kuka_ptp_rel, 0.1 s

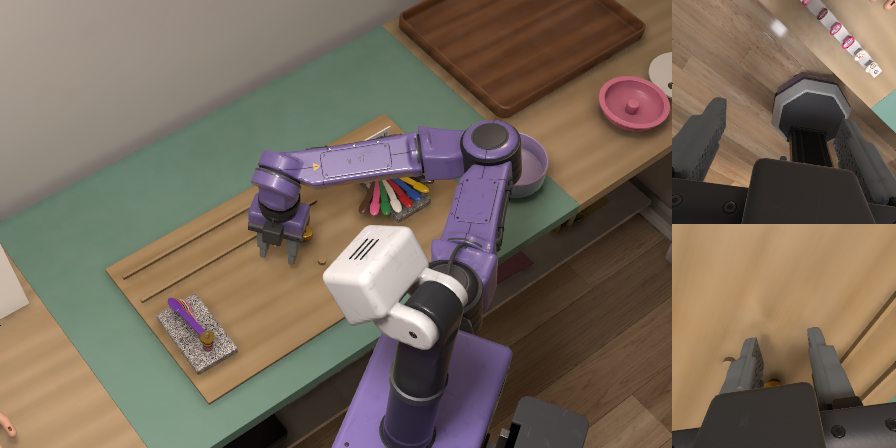R joints 82 91 86 117 56 95 81, 401 -418 62, 0 0 -100, 99 11 0, 40. L joints 152 34 33 88 -11 -101 57, 520 266 326, 0 0 -100, 0 -100 0, 94. Torso joints 724. Base. Camera -48 624 1655, 19 -57 -80, -93 -37 4

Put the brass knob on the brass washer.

R: PTP_REL {A1 0.58, A2 1.06, A3 -0.85, A4 -0.64, A5 0.24, A6 -0.54, A7 10.52}
